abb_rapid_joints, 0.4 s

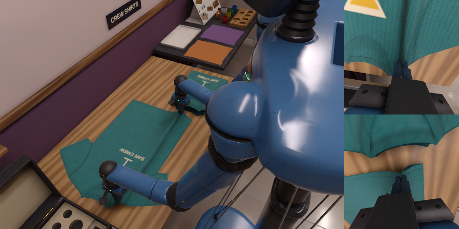R joints 26 19 66 1 -84 67, 506 -416 61, 2 0 -100, -100 4 -2, 4. L joints -2 16 71 0 -85 -91, 532 203 60, 2 0 -100, -100 4 -2, 5. Torso joints 817. Base. Camera 30 598 1144, 33 -63 -70, -90 -44 -3
T_ROB_R: MoveAbsJ [25.5,19.2,65.7,0.7,-83.9,67.0], vmax, fine, tool0;
T_ROB_R: g_MoveTo 4.5;
T_ROB_L: MoveAbsJ [-1.5,15.6,70.7,0.1,-85.3,-90.8], vmax, fine, tool0;
T_ROB_L: g_MoveTo 4.5;
Set_torso [816.7];
Set_base [0.0,0.0,0.0];

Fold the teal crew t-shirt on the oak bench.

T_ROB_R: MoveAbsJ [25.5,17.9,72.9,1.4,-87.0,67.0], vmax, fine, tool0;
T_ROB_R: g_MoveTo 5.9;
T_ROB_L: MoveAbsJ [-1.5,14.8,77.2,0.2,-88.3,-90.8], vmax, fine, tool0;
T_ROB_L: g_MoveTo 0.0;
